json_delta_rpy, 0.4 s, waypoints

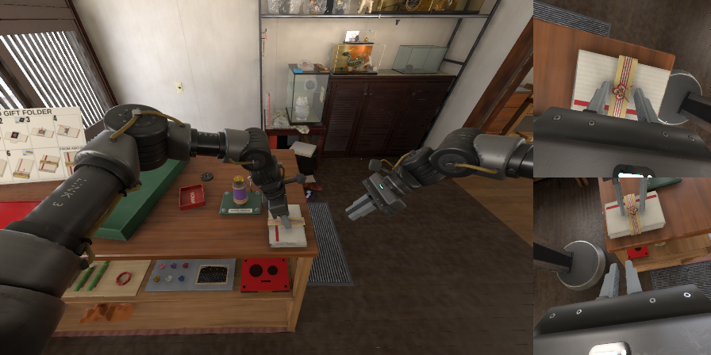R 566 -162 115, -13 63 -77, 98 21 0, 13. L 577 23 41, 6 -33 -94, -98 -18 0, 44. Base. Camera 135 14 554, 78 13 -62, 17 -99 0

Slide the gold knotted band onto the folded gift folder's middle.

{"right": {"position": {"x": 0.0, "y": 0.0, "z": -0.1}}, "left": {"position": {"x": -15.2, "y": 23.9, "z": 55.9}}, "base": {"forward": -0.2, "left": 0.0, "turn_left": 0.0}}
